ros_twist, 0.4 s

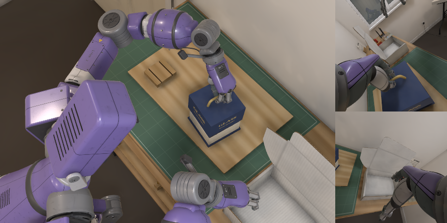R 492 -139 300, 0 0 -100, 100 0 0, 96, tips 15 -12 123, 21 106 124, 4 106 125, -13 107 122. L 544 225 197, 0 0 -100, -40 92 0, 3, tips 15 -38 123, 24 -55 125, 6 -56 124, -11 -43 56. Base. Camera 316 -478 1463, 4 47 -88, 99 -15 -3

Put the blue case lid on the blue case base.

right_twist: {linear: {x: 0.000, y: 0.000, z: 0.000}, angular: {x: 0.00, y: 0.00, z: 0.00}}
right_gripper: {position: 0.096}
right_thumb: {thumb_x: 0.000, thumb_y: 0.000, thumb_z: 0.000}
right_index: {index_x: 0.000, index_y: 0.000, index_z: 0.000}
right_middle: {middle_x: 0.000, middle_y: 0.000, middle_z: 0.000}
right_ring: {ring_x: 0.000, ring_y: 0.000, ring_z: 0.000}
left_twist: {linear: {x: 0.000, y: 0.001, z: -0.045}, angular: {x: 0.00, y: 0.00, z: 0.00}}
left_gripper: {position: 0.000}
left_thumb: {thumb_x: 0.000, thumb_y: 0.000, thumb_z: 0.000}
left_index: {index_x: 0.000, index_y: 0.000, index_z: 0.000}
left_middle: {middle_x: -0.002, middle_y: 0.003, middle_z: -0.003}
left_ring: {ring_x: 0.000, ring_y: 0.000, ring_z: 0.000}
cmd_vel: {linear: {x: 0.000, y: 0.000}, angular: {z: 0.000}}
